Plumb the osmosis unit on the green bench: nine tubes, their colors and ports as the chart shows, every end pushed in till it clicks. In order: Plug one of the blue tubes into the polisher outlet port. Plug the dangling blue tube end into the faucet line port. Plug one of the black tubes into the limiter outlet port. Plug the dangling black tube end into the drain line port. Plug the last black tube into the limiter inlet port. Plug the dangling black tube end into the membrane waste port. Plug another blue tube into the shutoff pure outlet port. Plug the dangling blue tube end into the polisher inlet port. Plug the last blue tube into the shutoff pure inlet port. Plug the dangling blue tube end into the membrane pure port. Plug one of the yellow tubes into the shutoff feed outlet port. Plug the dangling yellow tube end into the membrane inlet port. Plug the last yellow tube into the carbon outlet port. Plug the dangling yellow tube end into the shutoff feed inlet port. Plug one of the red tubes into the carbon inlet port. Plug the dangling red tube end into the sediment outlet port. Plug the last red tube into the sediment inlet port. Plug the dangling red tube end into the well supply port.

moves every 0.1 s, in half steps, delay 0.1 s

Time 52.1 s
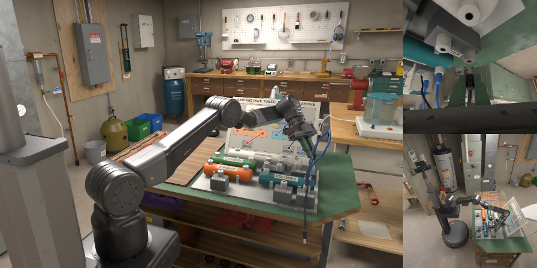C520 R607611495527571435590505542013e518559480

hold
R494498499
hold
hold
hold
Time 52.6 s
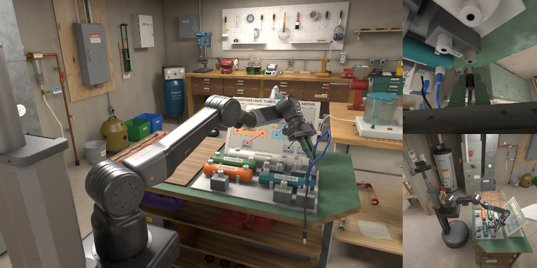C520 R607611495527571435590505542013e518559480

hold
hold
hold
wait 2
R496502498
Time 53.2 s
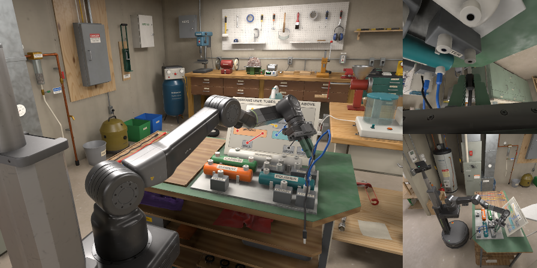C520 R607611495527571435590505542013e518559480

R498508499499502497500
R498510499
R498512499
R496510498
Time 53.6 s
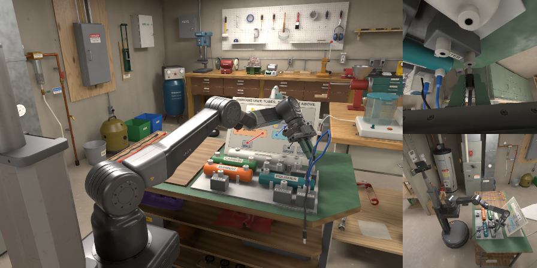C520 R607613495527571435591504541013e518560480

R496508498
hold
hold
hold
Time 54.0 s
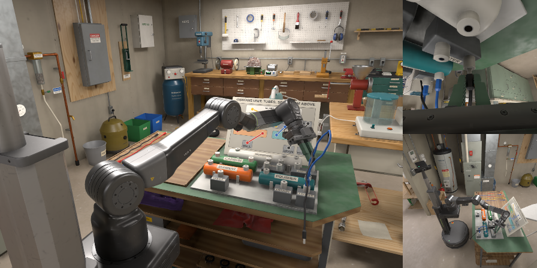C520 R607615495527571434591504542013e518561480

hold
R496504498
R496510498
R496514498
R496514498
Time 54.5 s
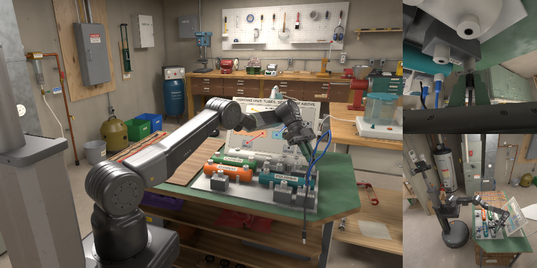C520 R607616495527570434591504542013e518561480

R496516498
R496518498
R496518498
hold
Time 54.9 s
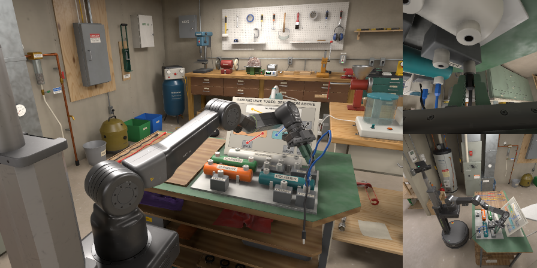C520 R607618495527570434591503542013e518562480

hold
R496504498
R496500498502500501515
R496500498502500501514
hold
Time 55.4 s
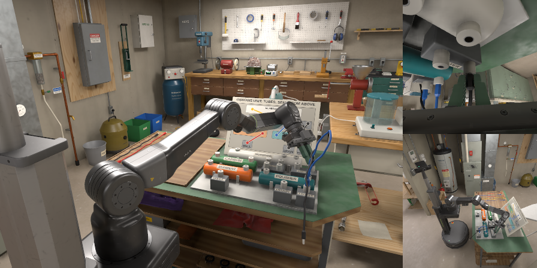C520 R607618495527570434591503542013e518562480

hold
hold
hold
hold
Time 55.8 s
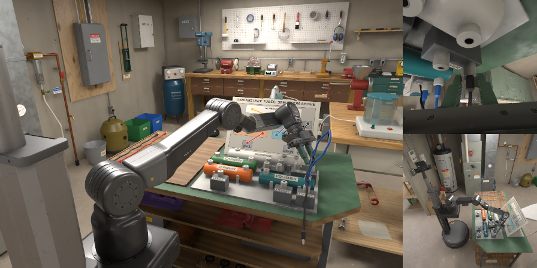C520 R607618495527571434591504542027e518562480

hold
hold
R495490504
R491484511501498498500
R486474522502496496500
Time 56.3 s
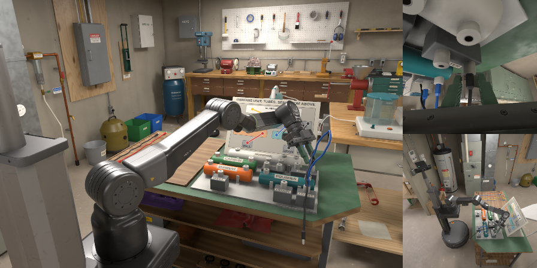C520 R607618495527571435591504542027e518562480

R483464527504494497500
R475464516503486506500
R467470498502476517500
R454480472501466528500
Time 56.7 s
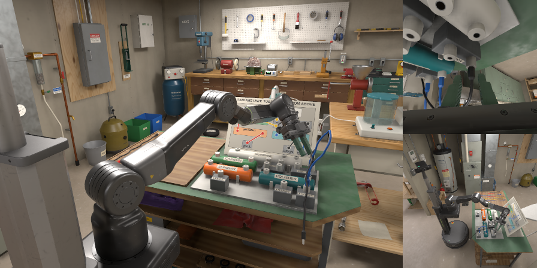C520 R603611500531573439587505550027e514554481

R446490449499458538500
R441496433499452543500
R438500427498448545500
R436502426498444545500
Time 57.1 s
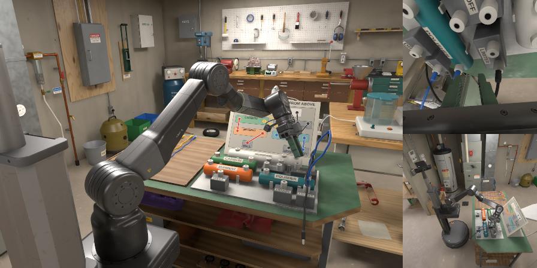C520 R593609490528580447565525572027e506530471

R438502427502444542500
R438500427503442540500
R438498427504440539500
R438500427503440536500
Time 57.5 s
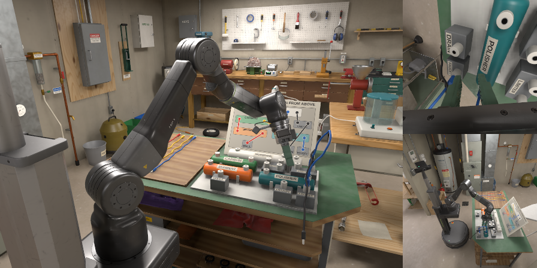C520 R579610474522588459518538591027e498512457

R438500427504440534500
R438500427505438532500
R439498428506436531500
R444498435506442526500
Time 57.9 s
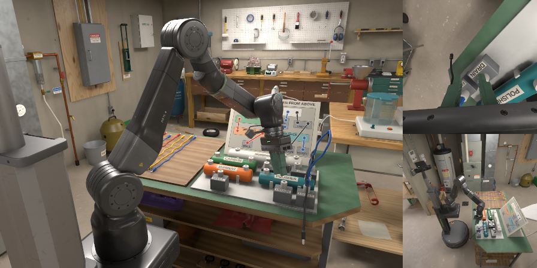C520 R566610458515594471464533588027e490500444

R451500443507450520500
R463500459506464515500
R478498474504478509500
R488498489502488505500
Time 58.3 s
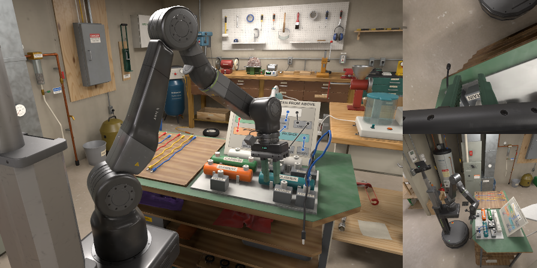C520 R556610445509598481430520569027e484494434

hold
hold
hold
hold
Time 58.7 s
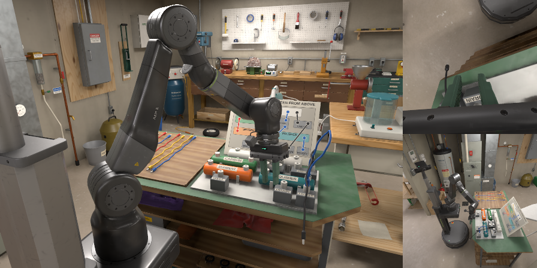C520 R555610444507598482426518565027e483493433

hold
R503504495503496499500
R509510489508490498500
R517520482514482499500
R525528475520472497500
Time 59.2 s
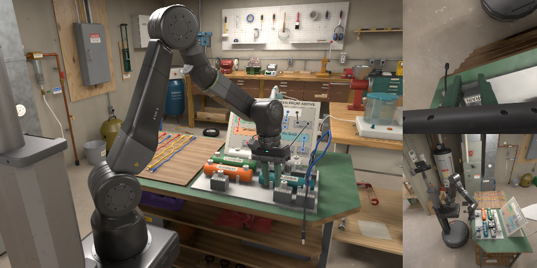C520 R556612442509599486423515561027e484493432

R533538470525464496500
R535544465527460492500
R539544462529456489500
R539542462528456486500
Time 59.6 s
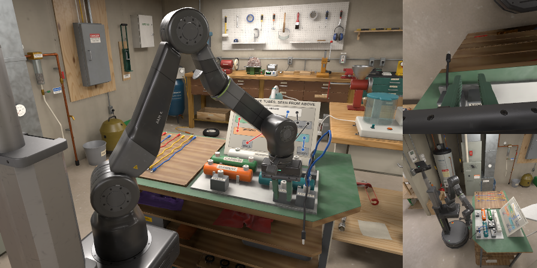C520 R564621435513599509409509540027e491495426

R535536465524462486500
R527528472519470486500
R517518482513478489500
R510512490507486492500
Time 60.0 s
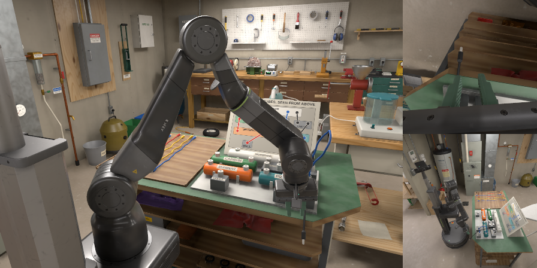C520 R572629428518594530402514517027e502500418

R505506496
R499500497501498498500
hold
R497498501
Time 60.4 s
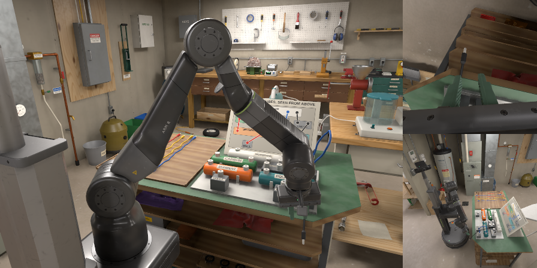C520 R573630427519592533402516513027e504502416

hold
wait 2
R499500502
hold
hold
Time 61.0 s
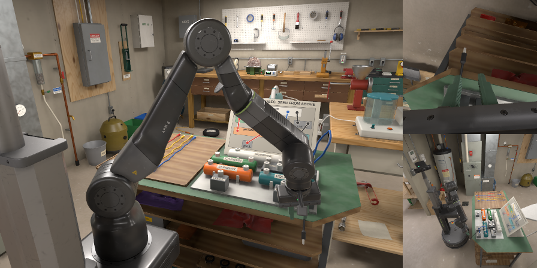C520 R573630428519592533402516513027e504502416

hold
R502508501498504504500
R508520502495510509500
R517538507491516513500
R523550508487520516500
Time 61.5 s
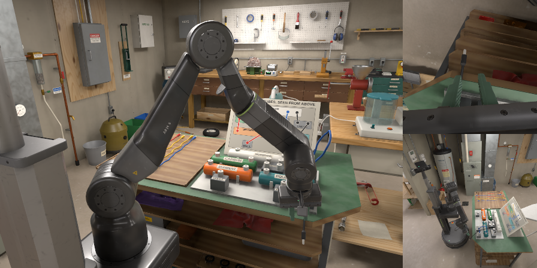C520 R574633428517594531402513516027e506504417

R521556507486518513500
R517552507489516508500
R510542508495510504500
R503532506
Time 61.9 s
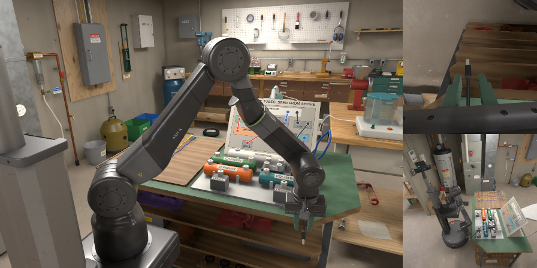C520 R578643429512597521404506527027e516512423

R501522503
R499512502498500499500
R499506502
hold
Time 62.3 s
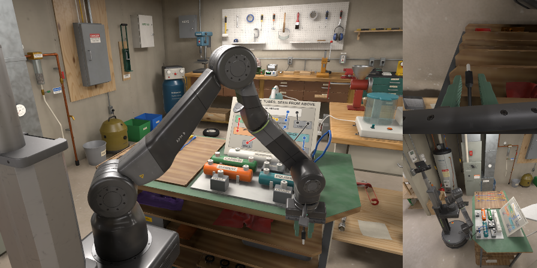C520 R580650431511598519405505530027e520516424

R498498499
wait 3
R498498499
hold
hold
R498498499500500500473
hold
R498498499
hold
